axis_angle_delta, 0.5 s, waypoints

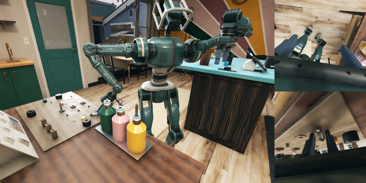R 163 -524 828, 5 -66 -75, 100 9 -1, 26. L 401 142 1194, 0 0 -100, 47 -88 0, 110. Base. Camera 984 -482 1307, -89 25 -38, 26 97 2

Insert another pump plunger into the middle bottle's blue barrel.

right position: 0.0 0.0 -0.4
base: 0.0 0.0 0.0
